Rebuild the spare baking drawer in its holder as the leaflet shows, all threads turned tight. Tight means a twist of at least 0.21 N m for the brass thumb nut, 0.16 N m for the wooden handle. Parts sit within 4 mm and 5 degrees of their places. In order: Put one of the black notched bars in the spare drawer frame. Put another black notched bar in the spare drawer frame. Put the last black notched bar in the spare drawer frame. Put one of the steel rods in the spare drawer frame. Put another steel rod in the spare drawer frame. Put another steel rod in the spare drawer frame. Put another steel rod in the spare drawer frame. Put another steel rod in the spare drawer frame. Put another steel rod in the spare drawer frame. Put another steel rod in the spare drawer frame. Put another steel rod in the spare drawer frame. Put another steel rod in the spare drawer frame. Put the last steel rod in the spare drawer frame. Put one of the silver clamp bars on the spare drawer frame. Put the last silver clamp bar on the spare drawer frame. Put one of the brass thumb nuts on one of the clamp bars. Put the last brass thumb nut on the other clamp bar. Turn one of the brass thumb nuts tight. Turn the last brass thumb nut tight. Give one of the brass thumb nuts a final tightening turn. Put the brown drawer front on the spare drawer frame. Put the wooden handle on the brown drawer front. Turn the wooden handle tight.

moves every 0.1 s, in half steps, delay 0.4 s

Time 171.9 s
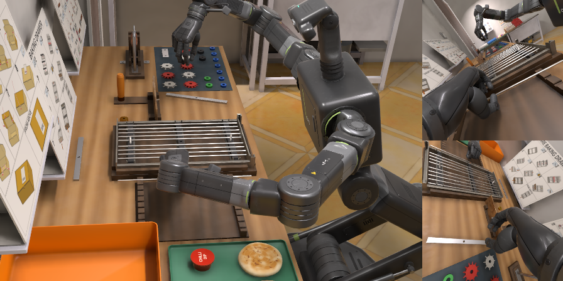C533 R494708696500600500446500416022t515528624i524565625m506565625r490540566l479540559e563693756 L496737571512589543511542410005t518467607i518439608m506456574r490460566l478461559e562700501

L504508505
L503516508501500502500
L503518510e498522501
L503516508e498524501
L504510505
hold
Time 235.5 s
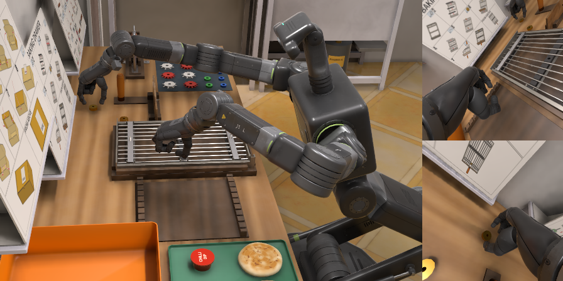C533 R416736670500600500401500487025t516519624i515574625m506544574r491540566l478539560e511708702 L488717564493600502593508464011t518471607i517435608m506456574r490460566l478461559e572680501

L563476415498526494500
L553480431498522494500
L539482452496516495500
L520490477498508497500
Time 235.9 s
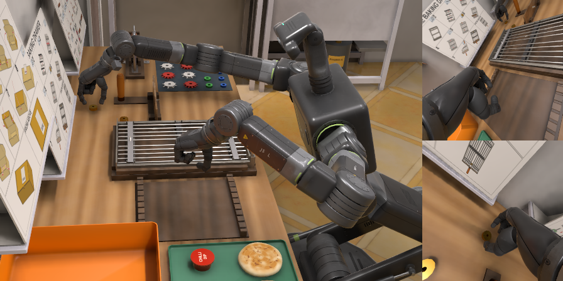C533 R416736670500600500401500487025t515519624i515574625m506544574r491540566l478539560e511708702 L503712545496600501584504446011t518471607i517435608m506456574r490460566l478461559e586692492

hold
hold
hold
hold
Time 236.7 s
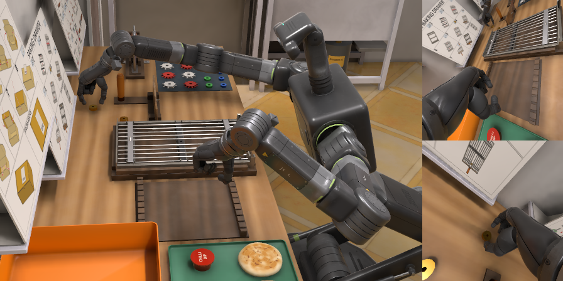C533 R416736670500600500401500487025t515519624i515575625m506544574r491540566l478539560e511708702 L515708529500600500574501432011t518471607i517435608m506456574r490460566l478461559e594699489

hold
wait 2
R501502502 L504494502
Re503492490 L504484502e487506500
Re506482485 L504472502e478508502
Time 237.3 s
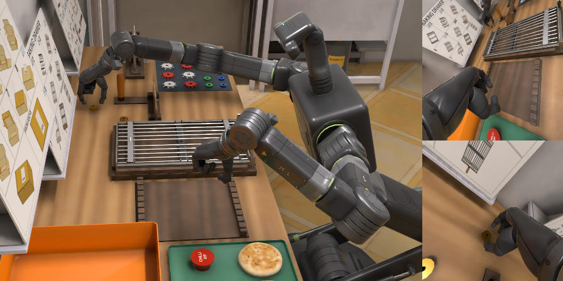C533 R416736670500600500401500487025t515519624i515575625m506544574r491540566l478539560e511708702 L514708530500600500574500432011t518471607i517435608m506456574r490460566l478461559e594698489

Re510474480 L504466502e477500503
Re510478477 L504466502498500501500e478496504
R504500502e509478475 L502470503e478498507
R503498500e507482479 L500478503e475506507
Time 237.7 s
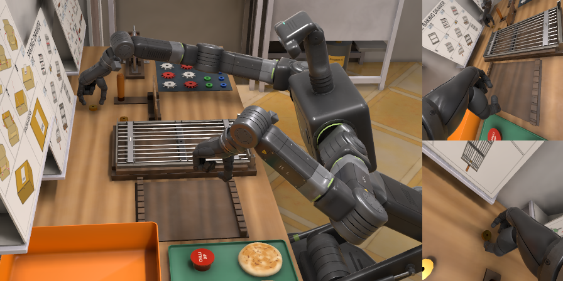C533 R415737670500600500401500487025t515519624i515575625m506544574r491540566l478539560e511708702 L515706530499600500574501432011t518471607i517435608m506456574r490460566l478461559e593699489

Re505486486 L497488502e469516509
L497500500500500497500e475522507
R501498502 L498500501e485514504
Le490504503
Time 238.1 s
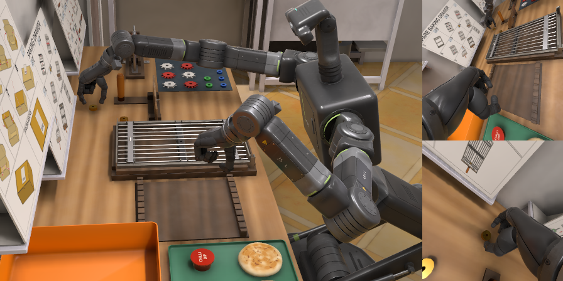C533 R416736670500600500401500487025t515519624i515575625m506544574r491540566l478539560e513702698 L515699530499600500574501432011t518471607i517435608m506456574r490460566l478461559e589698490

hold
hold
R505506504
R505516504
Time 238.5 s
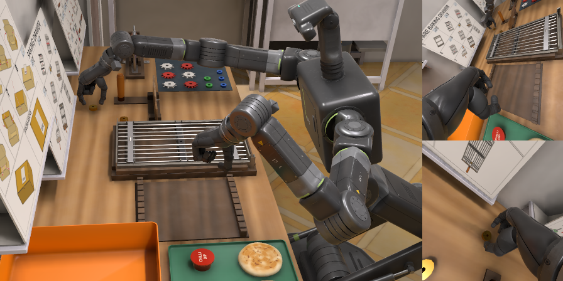C533 R416737670500600500401500487025t515519624i515575625m506544574r491540566l478539560e514700697 L514699530500600500574500432011t518471607i517435608m506456574r490460566l478461559e585701491

R502522503
R501516502
R503508500
R504502502
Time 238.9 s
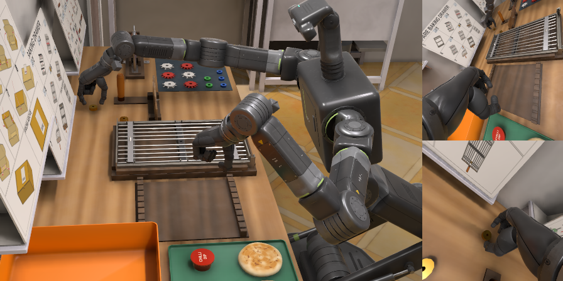C533 R416738670500600500401500487025t515519624i515575625m506544574r491540566l478539560e514701698 L514699530500600500574500432011t518471607i517435608m506456574r490460566l478461559e584701491

R502498503500502500500
R502498503
hold
Rt500502500i500497500
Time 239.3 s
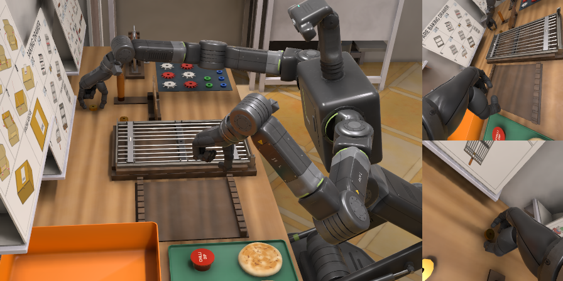C533 R416741670500600500401500487025t515519624i515575625m506544574r491540566l478539560e514703698 L514699530500600500574500432011t518471607i517435608m506456574r490460566l478461559e584702491

Rt500505500i500495500
hold
Rt500504500i500495500
Rt500503500i500495500
Rt500503500i500495500
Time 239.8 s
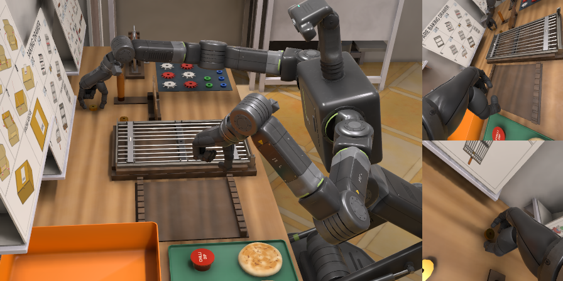C533 R416741670500600500401500488025t515519624i515574625m506544574r491540566l478539560e514703698 L514699530500600500574500432011t518471607i517435608m506456574r490460566l478461559e584701491

Rt500503500i500495500
Rt500503500i500494500
Rt500501500i500498499
Rt500505499i500494498m500500499r499500499l501501499
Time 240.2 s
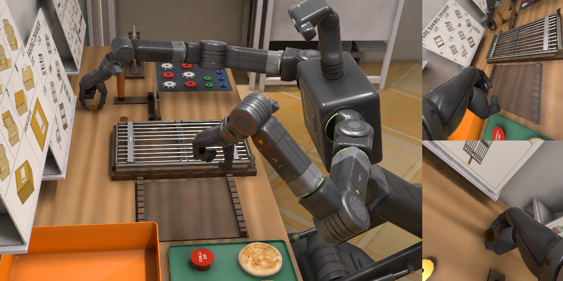C533 R416741670500600500401500488017t515524624i516568626m506544574r491540566l478539560e514703698 L514699530500600500574500432011t518471607i517435608m506456574r490460566l478461559e584701491

Rt501509498i501491497m500500497r499500497l501501497
Rt501510497
R504494502t501511498i502490498m500500497r500500497
R504482502m500500497r500500497l501500498
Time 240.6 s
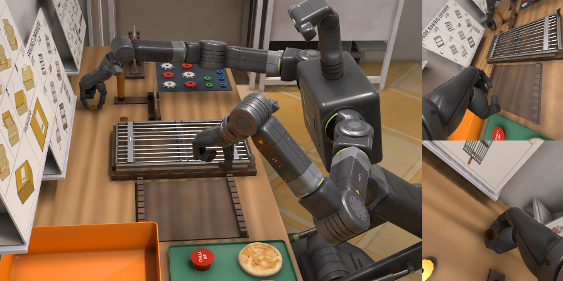C533 R416741670500600500401500488014t515526624i515565626m506544574r491540566l478539560e514703698 L514699530500600500574500432011t518471607i517435608m506456574r490460566l478461559e584701491

R503464500m500500497l501500498
R503448498500498500500t501508498i501492497m500500497r500500497l500500498
R508442491500494500500m500500497r500501497l500500498
R518454478500484500500m500500497l500500498
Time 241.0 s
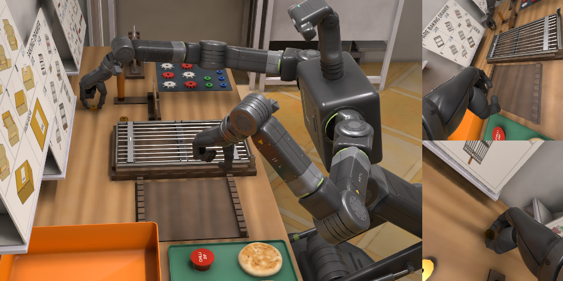C533 R416741670500600500401500488012t515527624i515564625m506544571r490540563l479540557e514703698 L514699530500600500574500432011t518471607i517435608m506456574r490460566l478461559e584701491

R526472465500476500500i500492498m500500497r500501497l500501498
R532484453500468500500
R537488443500462500500m500501498r500501498l500501498
R540488441500460500500t501505499i501495499r500502499l500501499
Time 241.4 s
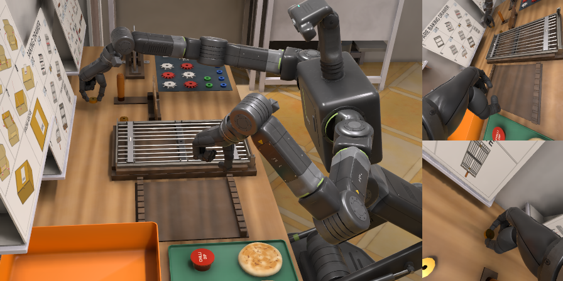C533 R416732669500600500401500486012t515527624i516564625m507544567r490540560l479540554e514698697 L514699530500600500574500432011t518471607i517435608m506456574r490460566l478461559e584701491

R540488441499460498500t501504499i501496499m500500501r500501501l500501500
R537486441499460498500i501495499r500500502l501500502
R539488439498460501500m500499503
R540488441500460500500i500495499r500499502l501499502e496498485
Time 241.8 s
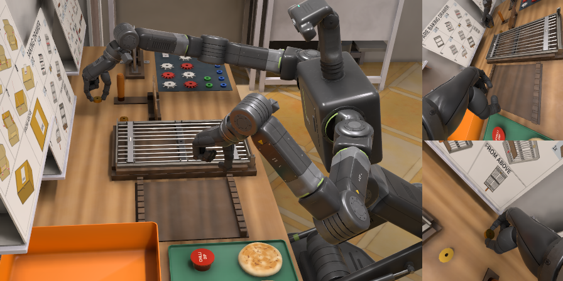C533 R422728660500600501406500465012t515527624i515564625m507544564r490541557l478541552e514699699 L514699530500600500574500432011t518471607i517435608m506456574r490460566l478461559e584701491

R539488442499460498500e496494478
R539486439499460498500t500506499
R539488439500460500500i501494499
R537488441500460500500m500501500r500500499
